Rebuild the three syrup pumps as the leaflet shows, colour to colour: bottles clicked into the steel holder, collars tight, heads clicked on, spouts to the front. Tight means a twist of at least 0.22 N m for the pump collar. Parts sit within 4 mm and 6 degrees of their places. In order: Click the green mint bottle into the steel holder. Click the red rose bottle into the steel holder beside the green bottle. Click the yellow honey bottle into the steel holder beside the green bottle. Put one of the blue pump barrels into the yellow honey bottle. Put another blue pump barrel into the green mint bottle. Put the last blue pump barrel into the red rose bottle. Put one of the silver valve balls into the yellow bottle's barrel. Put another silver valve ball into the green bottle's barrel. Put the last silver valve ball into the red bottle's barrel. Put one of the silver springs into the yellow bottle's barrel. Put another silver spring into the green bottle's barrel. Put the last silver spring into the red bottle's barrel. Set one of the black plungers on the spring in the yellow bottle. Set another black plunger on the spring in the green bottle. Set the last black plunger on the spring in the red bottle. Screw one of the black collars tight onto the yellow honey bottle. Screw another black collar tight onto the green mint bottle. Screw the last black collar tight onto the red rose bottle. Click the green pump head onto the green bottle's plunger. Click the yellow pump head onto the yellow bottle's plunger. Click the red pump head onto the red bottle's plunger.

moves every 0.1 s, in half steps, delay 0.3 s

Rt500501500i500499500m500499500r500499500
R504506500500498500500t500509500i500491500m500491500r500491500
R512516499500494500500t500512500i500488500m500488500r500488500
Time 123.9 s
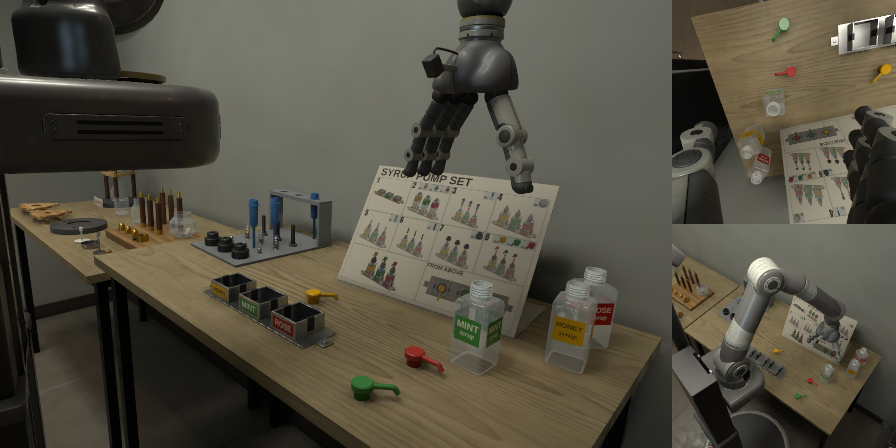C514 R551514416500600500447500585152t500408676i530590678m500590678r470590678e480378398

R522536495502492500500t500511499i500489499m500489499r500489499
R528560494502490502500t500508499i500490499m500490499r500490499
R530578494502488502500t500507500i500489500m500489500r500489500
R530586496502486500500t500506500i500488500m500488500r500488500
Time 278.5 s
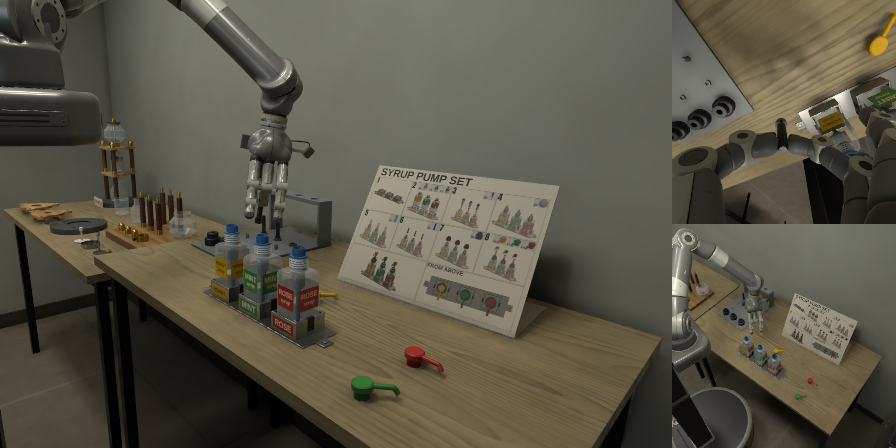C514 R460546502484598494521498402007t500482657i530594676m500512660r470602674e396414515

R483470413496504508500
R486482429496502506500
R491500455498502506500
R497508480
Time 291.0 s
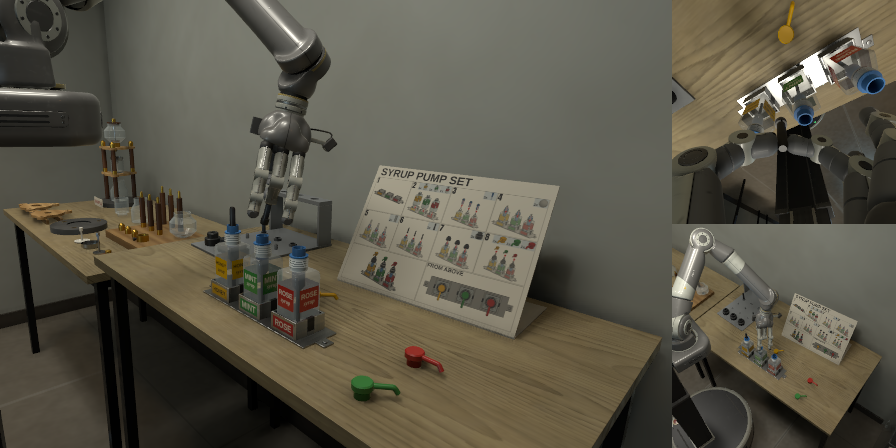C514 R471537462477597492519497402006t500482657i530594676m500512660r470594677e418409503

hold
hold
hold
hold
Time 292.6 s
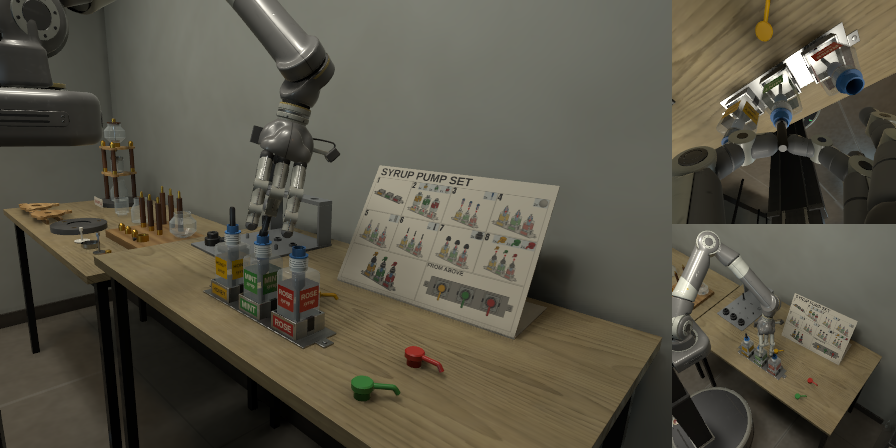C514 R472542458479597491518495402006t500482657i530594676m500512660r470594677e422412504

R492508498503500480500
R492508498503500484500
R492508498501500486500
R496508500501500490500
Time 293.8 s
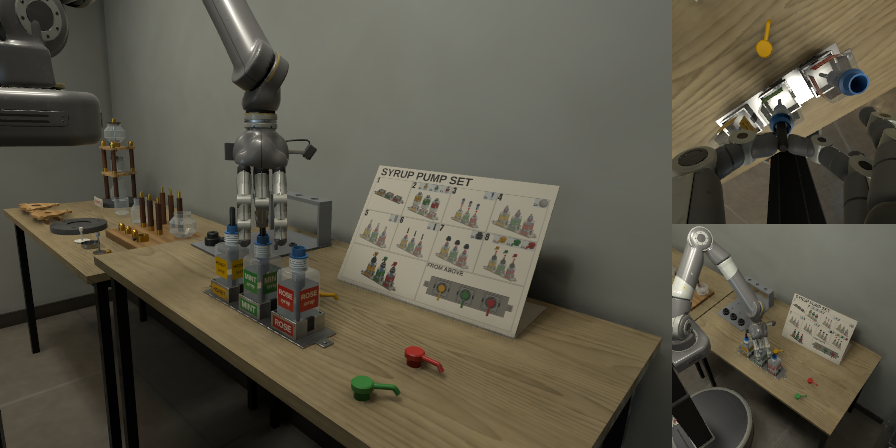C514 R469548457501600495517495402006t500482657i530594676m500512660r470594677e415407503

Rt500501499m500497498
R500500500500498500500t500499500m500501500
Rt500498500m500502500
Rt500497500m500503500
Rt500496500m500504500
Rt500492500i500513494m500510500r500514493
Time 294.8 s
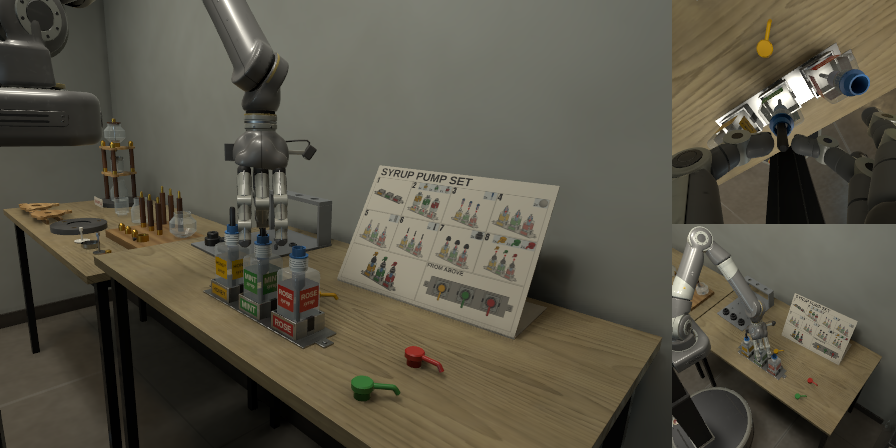C514 R469548457502600495517495402023t500475658i530605671m500522660r470605672e415406503

R500480500i500509493r500511491
R500464506i500506495
R494464536
R490474570500498500500r500503497e437494522
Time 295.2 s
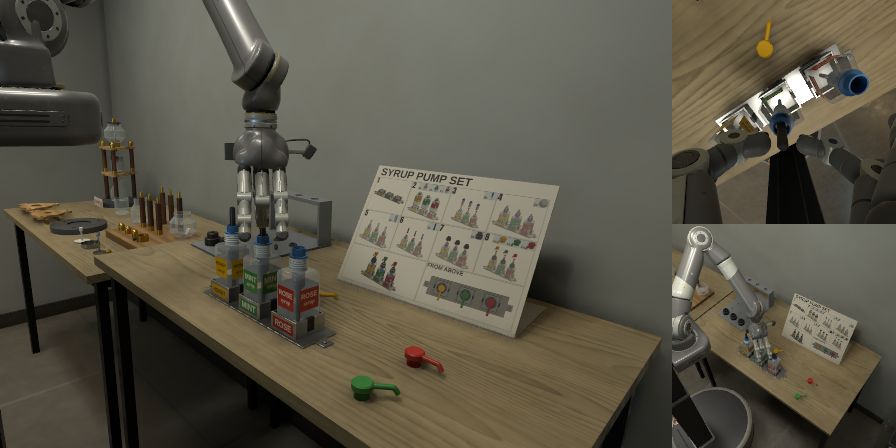C514 R469546457502600495517495402026t500474657i530620660m500523660r470622660e414405502

R487488593i500501499e432508534
R486500605500498502500r500504496e436518534
R486504605500496502500e440522533
R486506605502496500500
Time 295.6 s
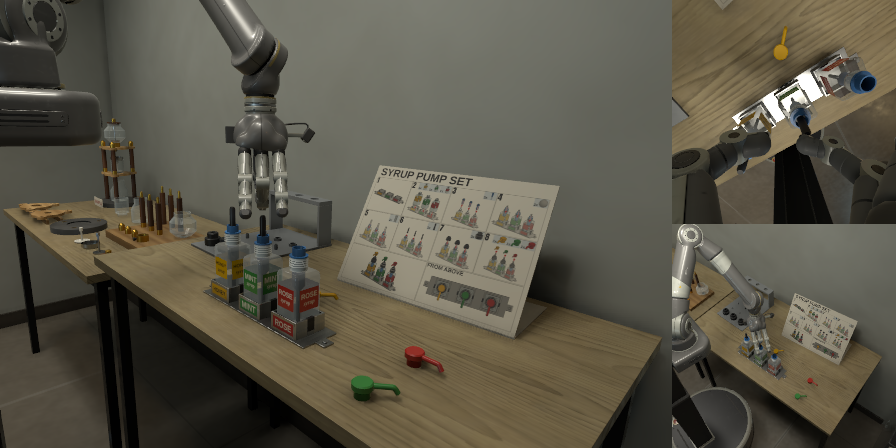C514 R467540471502600495518495402026t500474657i530624657m500523660r470622660e401403506

R484506607
R484506605502498500500
R486506605500496500500
R486508605500496500500
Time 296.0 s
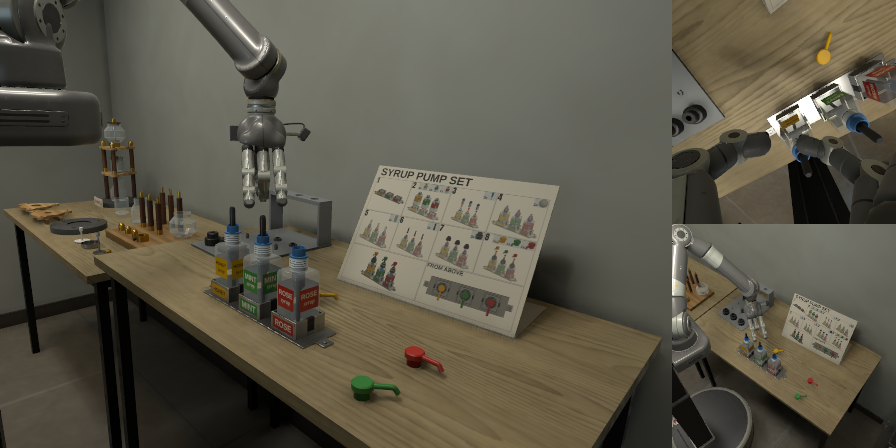C514 R464541494502600495520495402026t500474658i530624657m500523660r470622660e388408513

R486512605502496500500
R486516605e475538523
R486520605502496500500e477544525
R486524603e483546523
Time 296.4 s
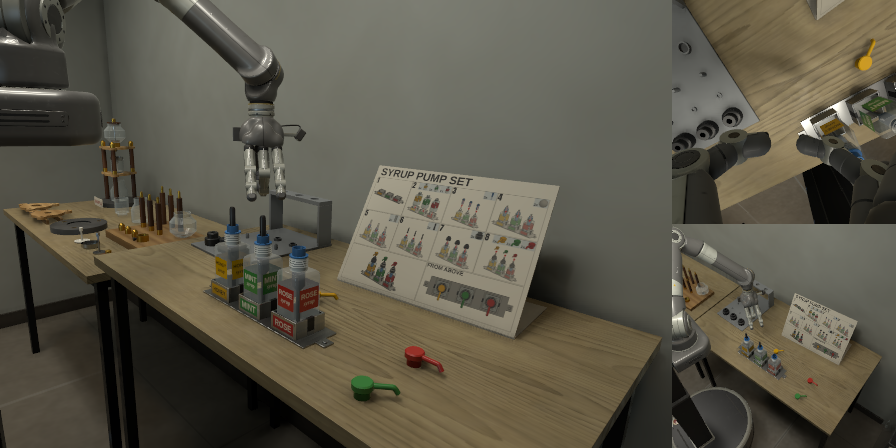C514 R460543518502600495522494403026t500474658i530624657m500523660r470622660e380415517

R486528603502498500500e489546521
R486530599502496500500e495548520
R486532599e499552520
R486534599504498500500e503556520
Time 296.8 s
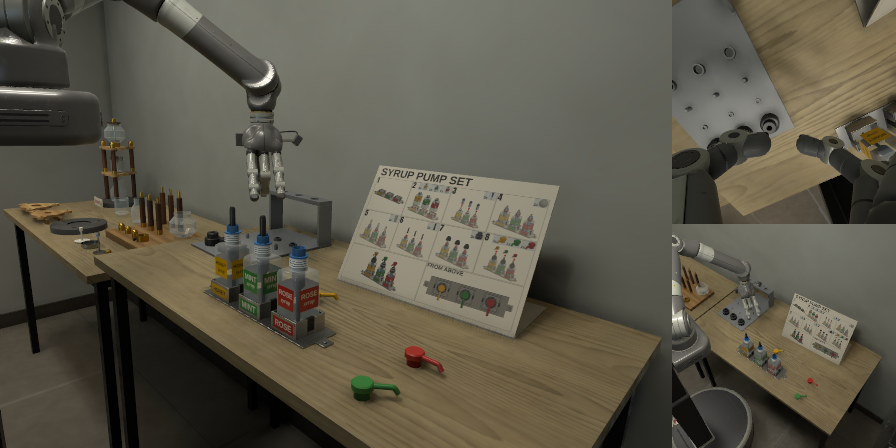C514 R457547538502600495524494403026t500474658i530624657m500523660r470622660e376423522

R486534601504498500500
R488534600502496500500
R488534600
R488536600504498500500
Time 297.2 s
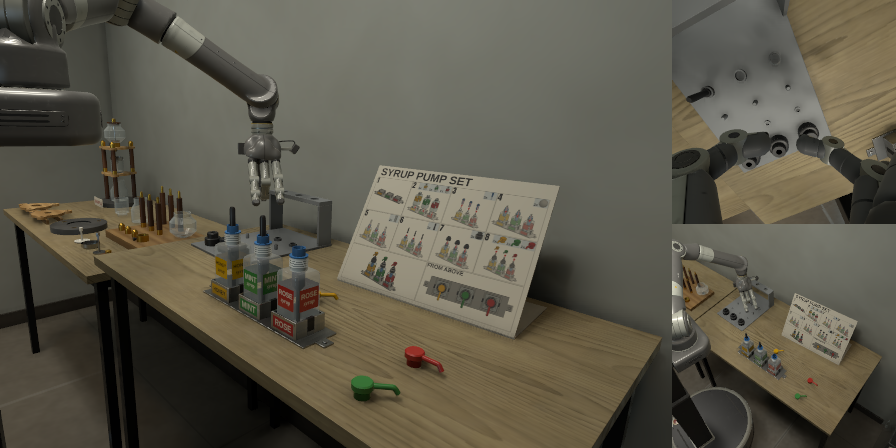C514 R453556563501600495526495404026t500474658i530624657m500523660r470622660e376438527

R489536596504496500500
R489536588
R495534560
R498530532
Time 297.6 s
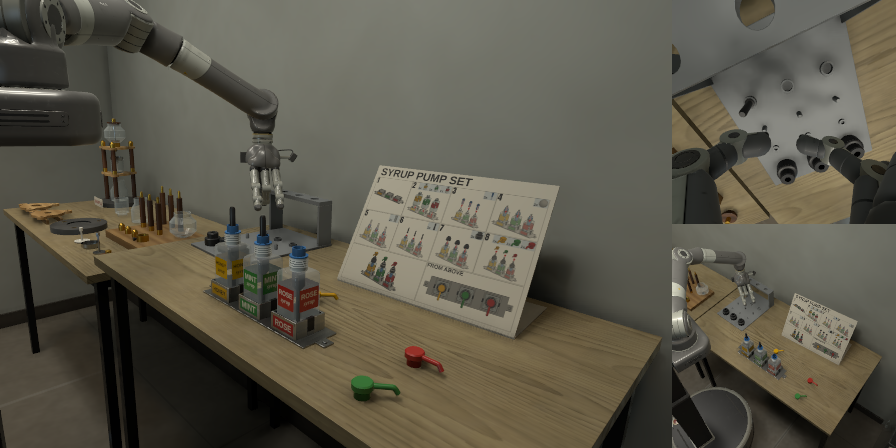C514 R450563585501600495529495404026t500474658i530624657m500523660r470622660e381453530

R501516512
hold
hold
hold
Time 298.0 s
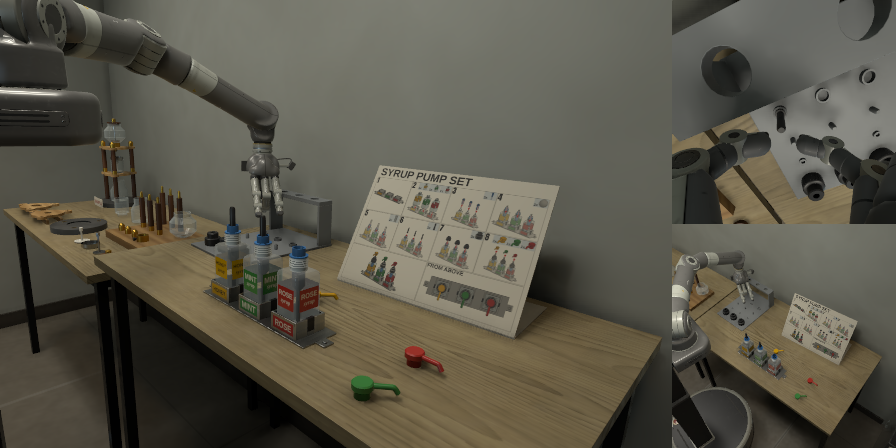C514 R449570594501600495529495404026t500474658i530624657m500523660r470622660e386462531

hold
hold
hold
R502498500
hold
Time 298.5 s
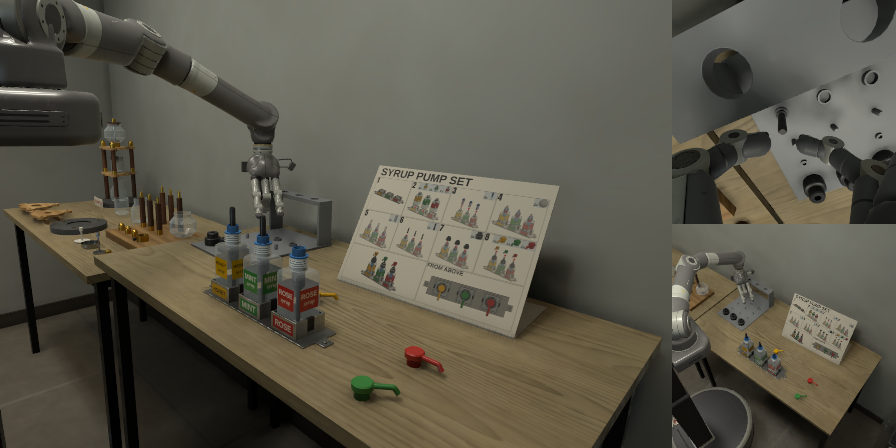C514 R449569594501600496529496404026t500474658i530624657m500523660r470622660e386461531

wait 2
R500510500
R500522498500498498500
R500530498
R500530500
R500526500
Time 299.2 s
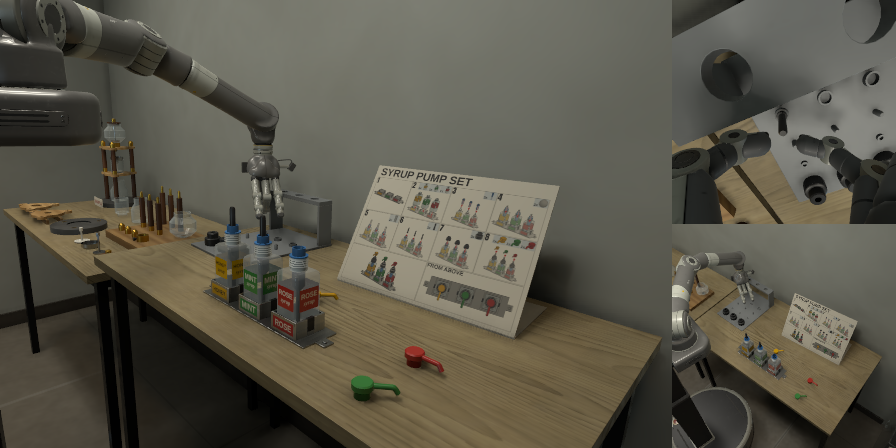C514 R449572594502600496530496405026t500474658i530624657m500523660r470622660e386463531

R500520498
R498512498
hold
hold
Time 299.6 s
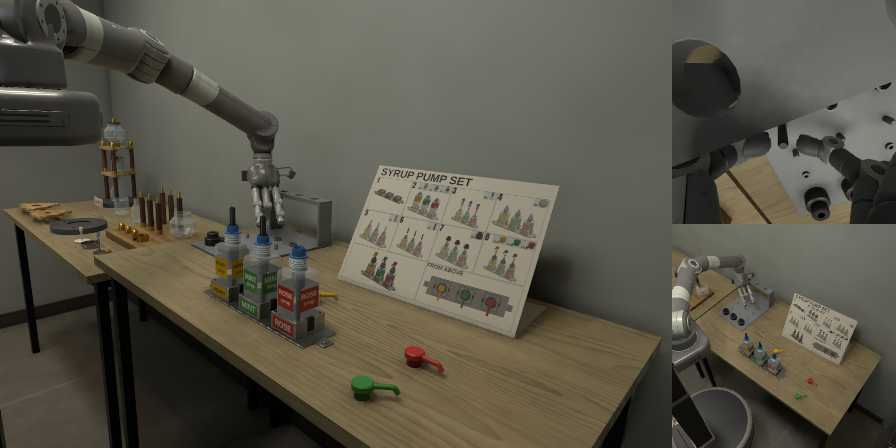C514 R449578594502600496530496405026t500474658i530624657m500523660r470622660e388467531

hold
Rt500505500m500495500r500503497
hold
Rm500495500
Rt500503500m500495500
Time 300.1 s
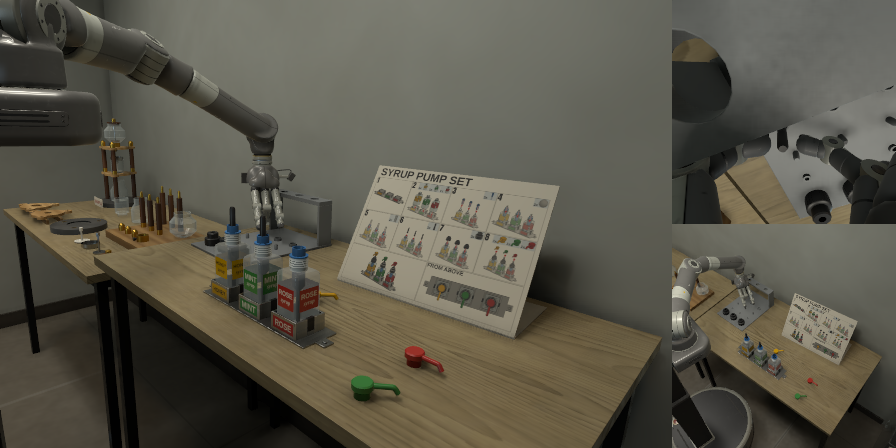C514 R449578594502600496530496405025t500475658i530624657m500523660r470622660e387467531

Rt500503500m500495500
Rt500503500m500495500
Rt500504500m500495500
Rt500504500m500495500
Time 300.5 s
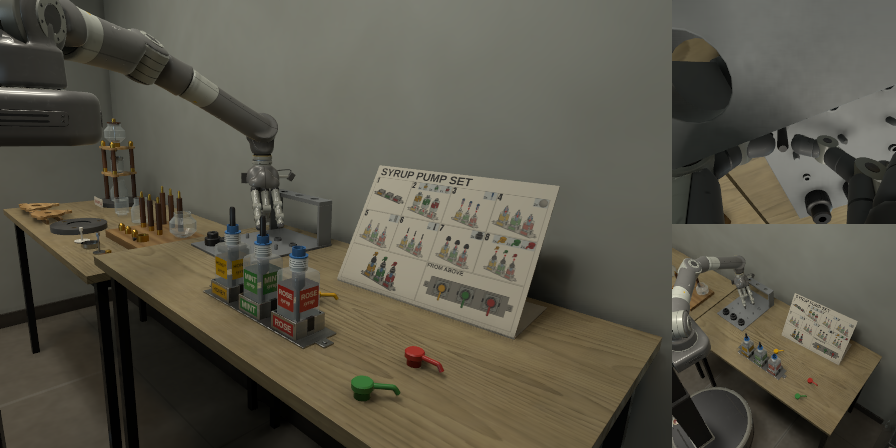C514 R449578594502600496530496405014t500479658i530624657m500516660r470621660e387467531

Rt500500499m500498499
Rt500502498i500497503m500495497r500502499
Rt500504497i500493506m500492495r500497502
Rt500505497i500493506m500491495r500493506
Rt500506497i500492506m500491495r500492506
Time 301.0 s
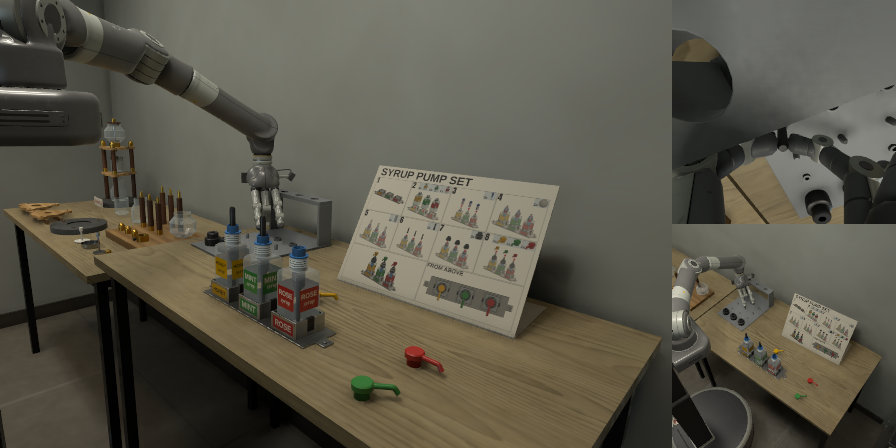C514 R449578594502600496530496405009t500481658i530624657m500513661r470621660e387467531

Ri500492506r500492506
Rt500506498i500492506r500492506
Ri500492505r500492505
Ri500492505r500493504
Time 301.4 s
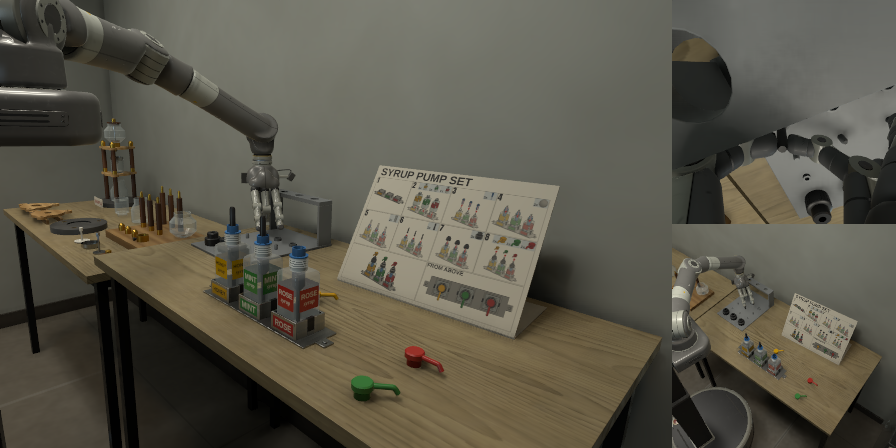C514 R449578594502600496530496405007t500482657i530616664m500512659r470614666e387467531

R502490500i500492505r500497502
R502474500i500492505r500495503e488488503
R505464480i500493504
R513464445498500502500r500498501
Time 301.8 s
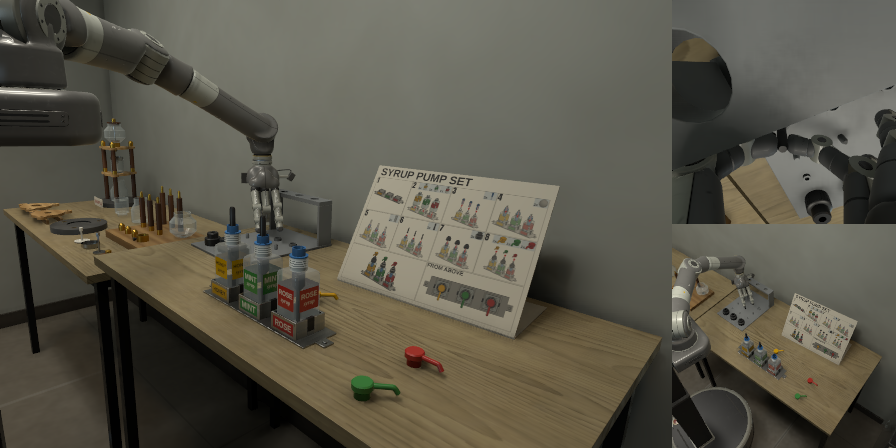C514 R449578594502600496530496405006t500482657i530606671m500512659r470605672e387466531

R521468419498500504500r500499500
R525470405498500506500
R528474401498500506500i500498500r500498501
R528476399496500506500r500496502
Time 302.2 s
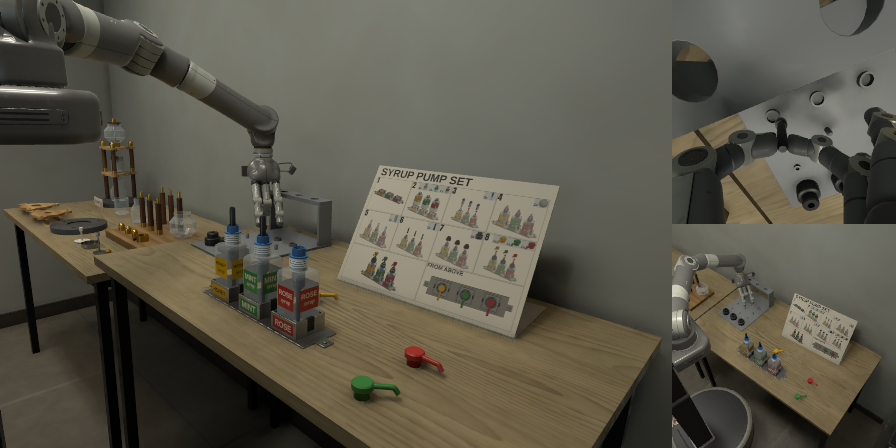C514 R451571586501600496530496405006t500482657i530599675m500512659r470602674e383456531

R528476397i500498501
R528476397496500504500e513456489
R526476399498502506500e519460487
R528476399498500506500e527460485
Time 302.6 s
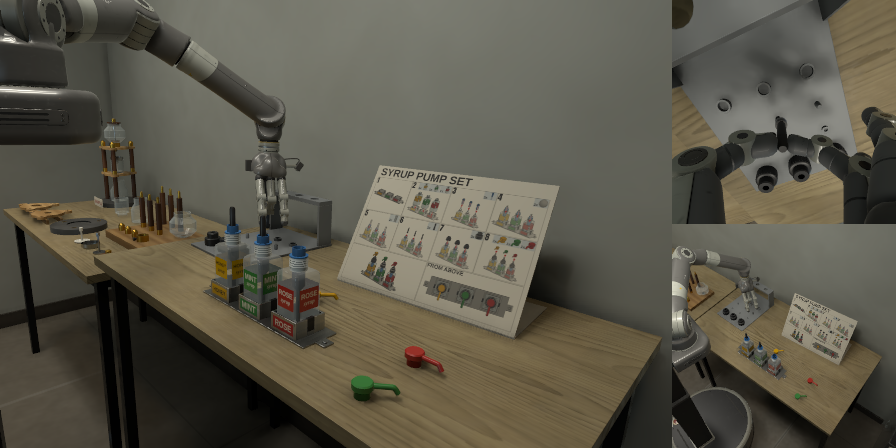C514 R457565565498600495530496405006t500482657i530596675m500512659r470599675e384443528

R528474399496500506500
R528474399496500506500
R528476399496500506500
R528476399498500506500
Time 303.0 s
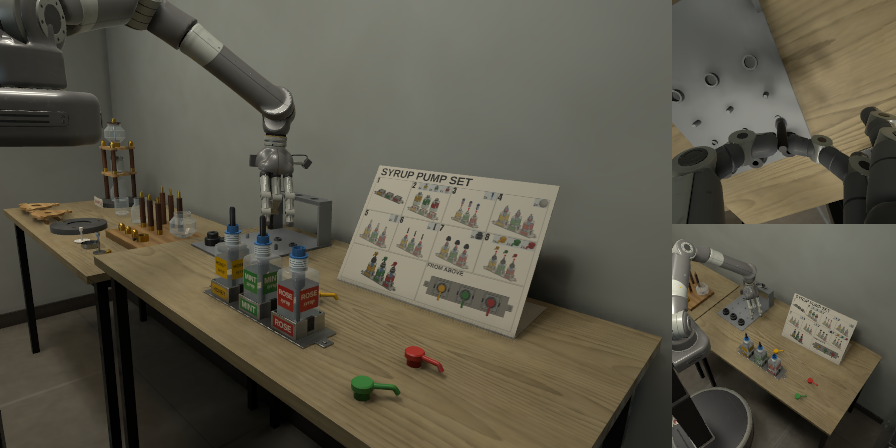C514 R463560542494600495530497405006t500482657i530596676m500512659r470598675e390433525

R528476399498500506500
R528476399e539476480
R526476399496500504500
R526476399496500506500
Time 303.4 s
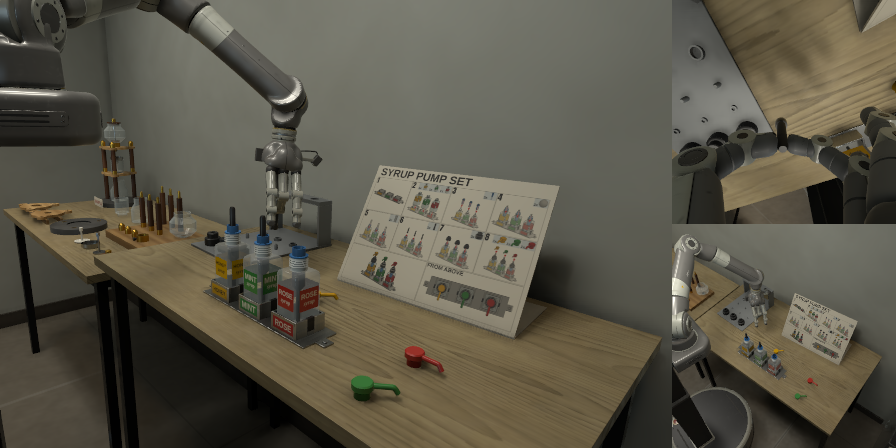C514 R468555523491599493530497405006t500482657i530596676m500512659r470598675e396426521

R528476401498500506500
R528476401498502506500
R526476399
R526476399498500504500e548488469
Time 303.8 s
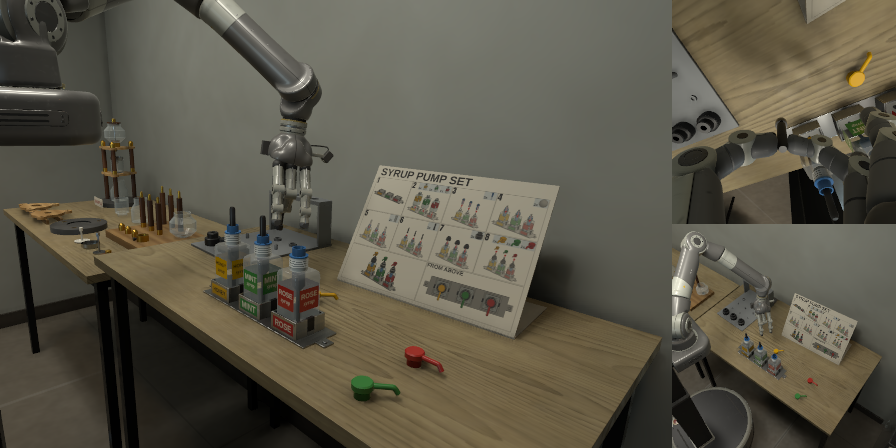C514 R475549498487599492531496405006t500482657i530596676m500512659r470598675e409419514

R526476399498500506500
R526478401498500506500
R528476401498500506500
R528476401498500506500
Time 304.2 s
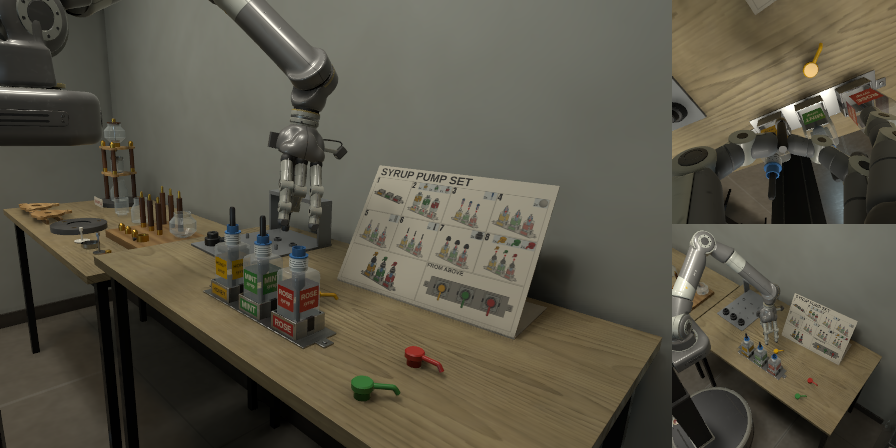C514 R481544476483598491530496405006t500482657i530596676m500512659r470598675e420415507

R526478401498500504500
R523482405498500504500
R520492423498500504500e542512470
R513508453
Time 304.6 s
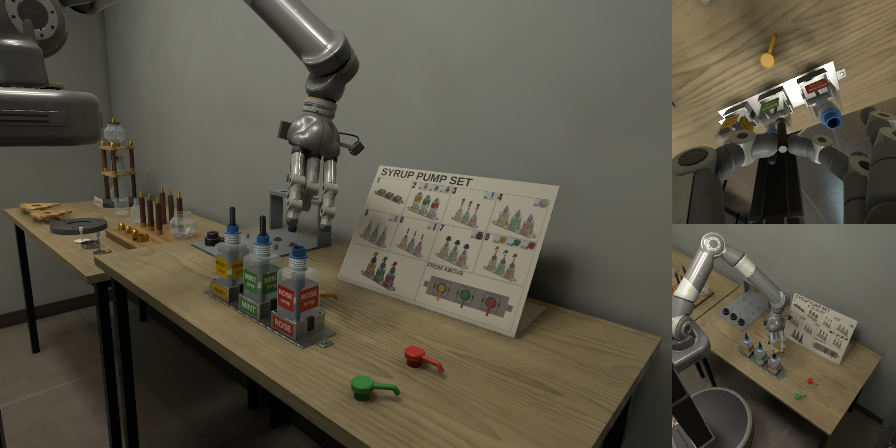C514 R487538454479597490530497405006t500482657i530596676m500512659r470598675e432413497

R505512478
R502506492498500500500
hold
hold
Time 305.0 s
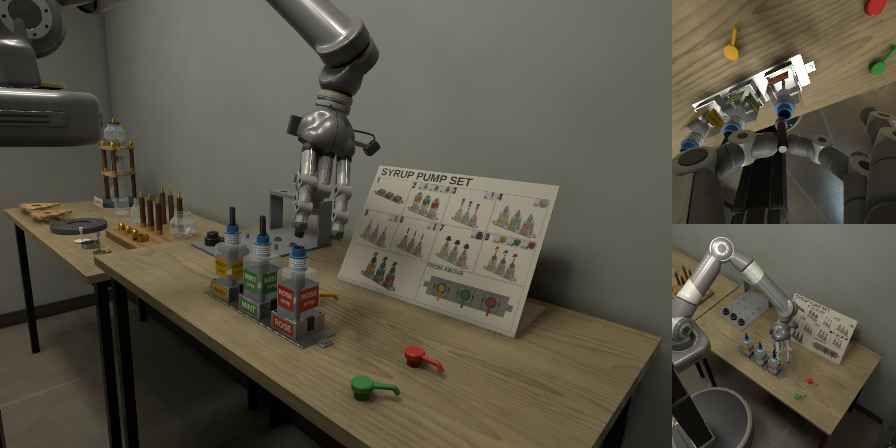C514 R491538439477597489530497405006t500482657i530596676m500512659r470598675e439415492

hold
hold
hold
R498500500
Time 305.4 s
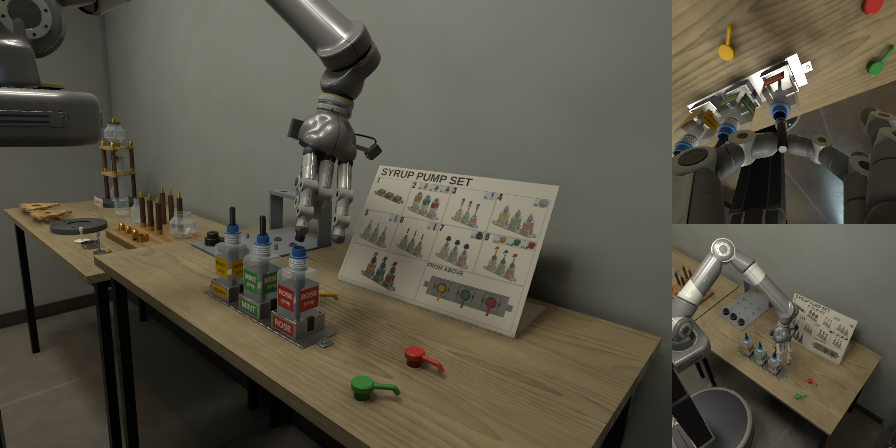C514 R491538439477597489530496405006t500482657i530596676m500512659r470598675e439416492

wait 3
R500502502
R500506504
R500510504
R498512502
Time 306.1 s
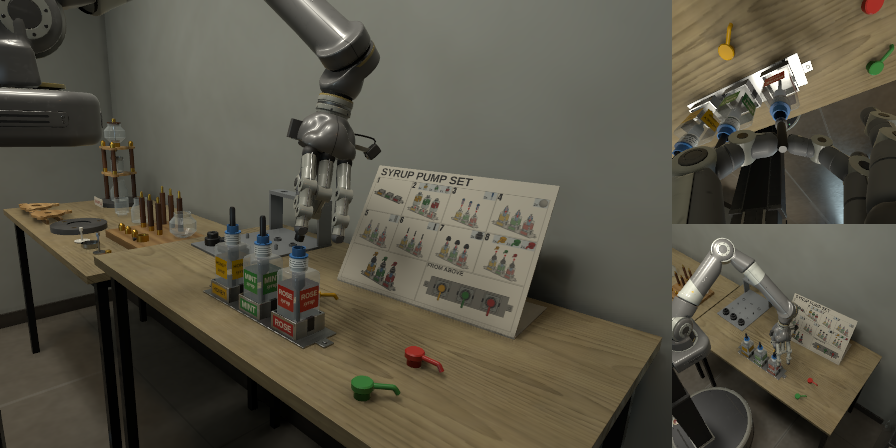C514 R491538439477597488530496405006t500482657i530596676m500512659r470598675e439416492

R498510500
R500508500
R502506500
R502504500500500498500
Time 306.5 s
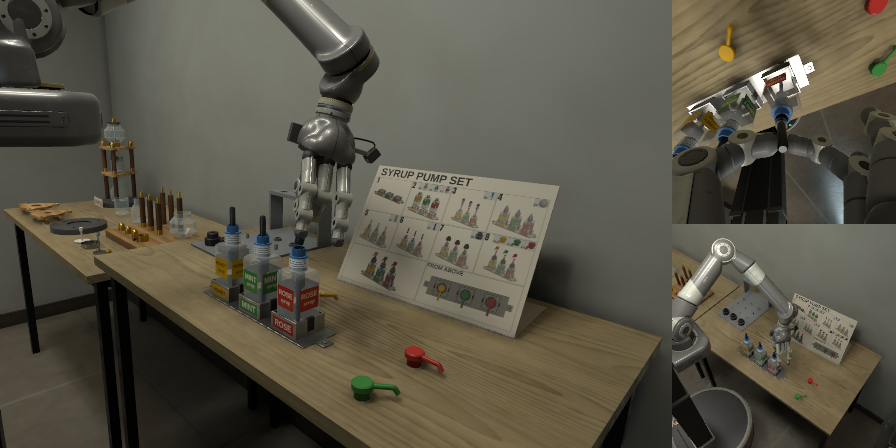C514 R490541440477597488530496405006t500482657i530596676m500512659r470598675e440417493

R502504500500500496500
R498504500502500492500
R492504500505500484500
R490504497505500480500
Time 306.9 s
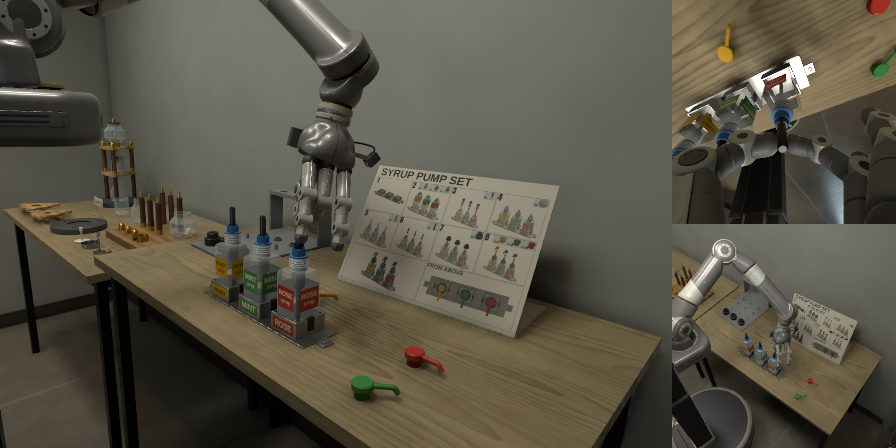C514 R491542440478597488530496405006t500482657i530596676m500512659r470598675e440417493

R488504495505500480500
R490506497505500480500
R492508498505500482500
R494508498505500488500
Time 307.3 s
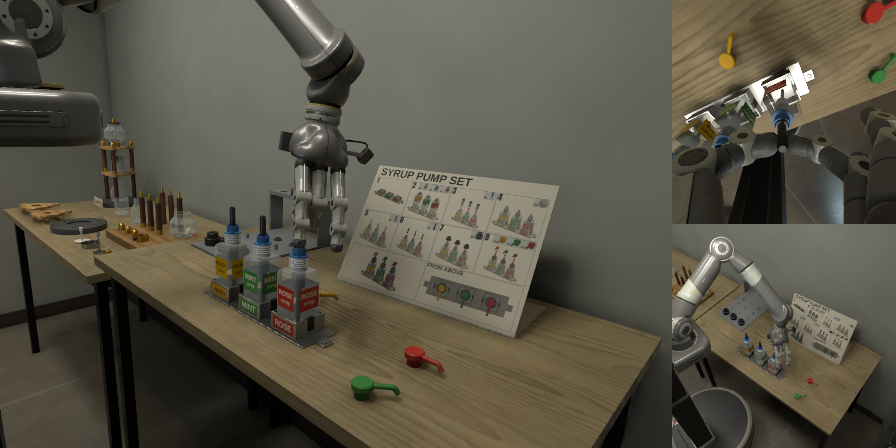C514 R490543439489599492530495405006t500482657i530596676m500512659r470598675e436412492

R496508498502500492500
R496510498500500494500
R498510500500500496500
R500510502
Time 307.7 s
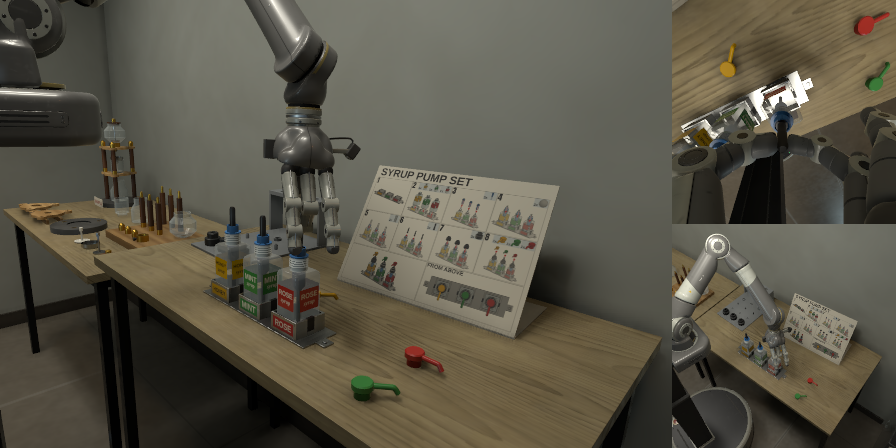C514 R488545439500600496530496405006t500482657i530596676m500512659r470598675e435407489

R500508500
R500506500
R500502500
hold
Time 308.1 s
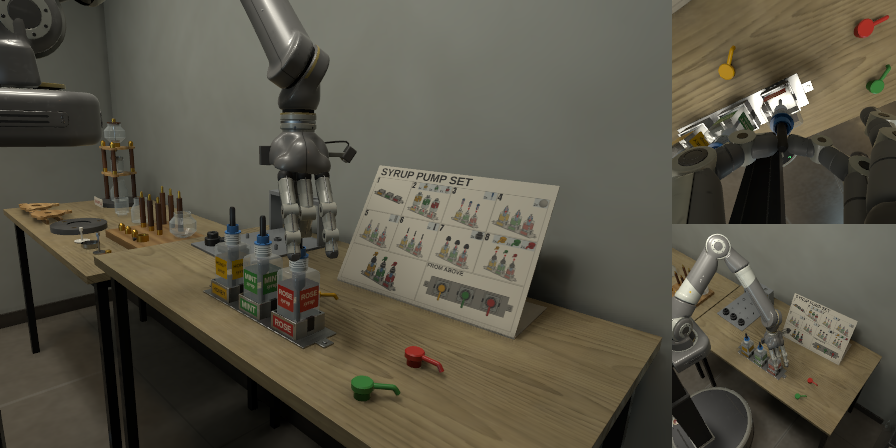C514 R488547439502600496530495405006t500482657i530596676m500512659r470598675e436408488

hold
Rt500504498i500499500m500493497r500499500
Rt500502499m500497499
Rt500499500i500501500m500501500r500501500
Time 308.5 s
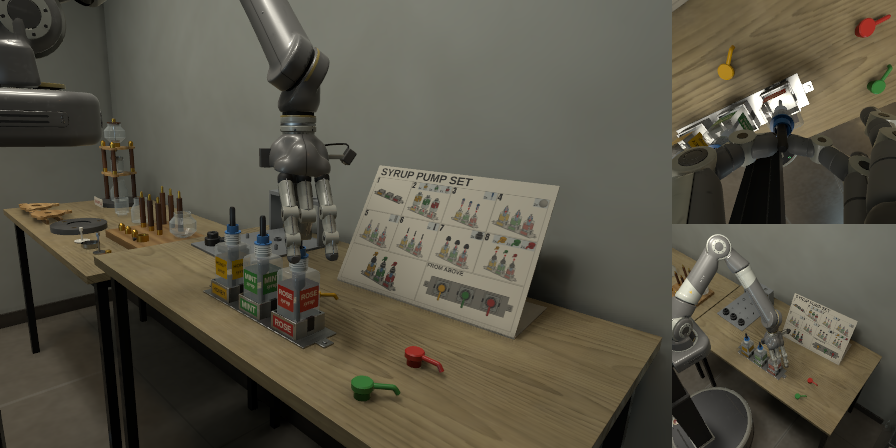C514 R488548439502600496530495405006t500482657i530596676m500512659r470598675e436408488

Rt500498500i500501500m500502500r500501500
R500500500t500496500m500503500
Rt500495500m500504500
Rt500492500i500513493m500509500r500512493
Rt500495500i500517490r500516491
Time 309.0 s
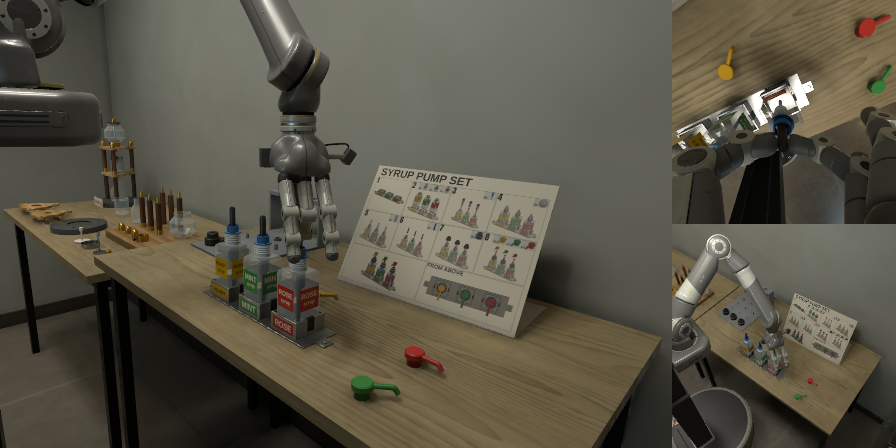C514 R488548439502600496530495405010t500481657i530596676m500514660r470598675e436408488

Ri500516490r500516490
Ri500513490r500513491
R500496500i500513490r500509492
R500484500i500510492r500509492
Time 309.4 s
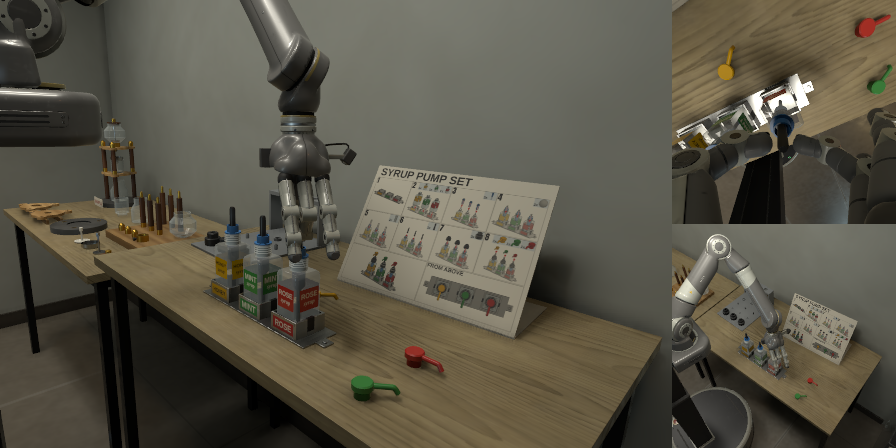C514 R488548439502600496530495405023t500475657i530606671m500521660r470607671e436408488

R500472500i500506495
R498466500
R498470500i500502499
R500482500r500501499
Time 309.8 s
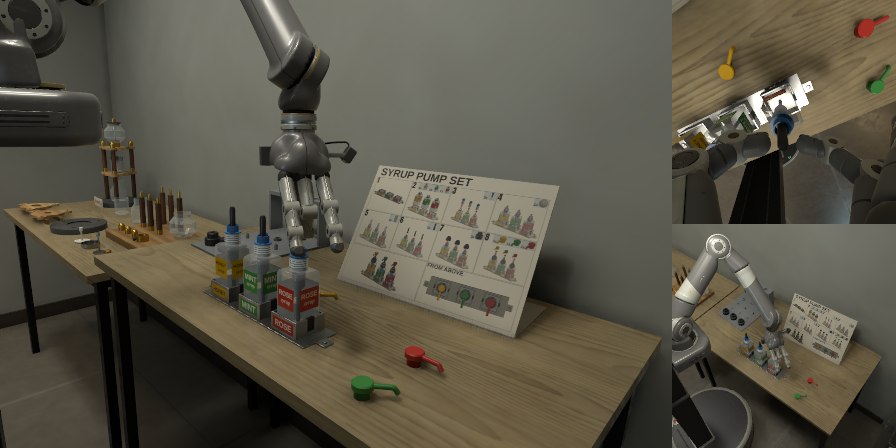C514 R488545439502600496530495405026t500474657i530623659m500524660r470621659e434406488

hold
R502500500
hold
Rt500500501
